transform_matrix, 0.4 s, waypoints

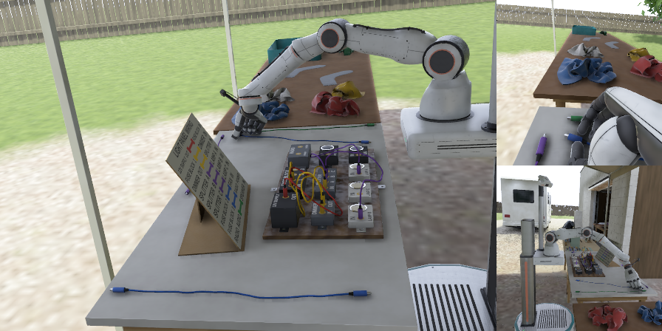R 826 -402 0, 48 -14 -87, -28 -96 0, 5, tips 25 48 154, 26 86 156, 9 61 105, -14 57 93, -30 55 84. Base. Camera 318 1668 687, 21 -91 -36, -98 -18 -11
matrix: 0.832 -0.276 0.481 0.826 -0.239 -0.961 -0.138 -0.402 0.500 0.001 -0.866 0.000; gripper: 0.005; thumb: 0.025 0.048 0.154; index: 0.026 0.086 0.156; middle: 0.009 0.061 0.105; ring: -0.014 0.057 0.093; little: -0.030 0.055 0.084
base: 0.000 0.000 0.000

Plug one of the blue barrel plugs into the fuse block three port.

matrix: 0.833 -0.277 0.478 0.826 -0.238 -0.961 -0.143 -0.402 0.499 0.006 -0.866 -0.002; gripper: 0.000; thumb: 0.025 0.052 0.154; index: 0.025 0.081 0.156; middle: 0.009 0.061 0.106; ring: -0.014 0.057 0.094; little: -0.029 0.056 0.084
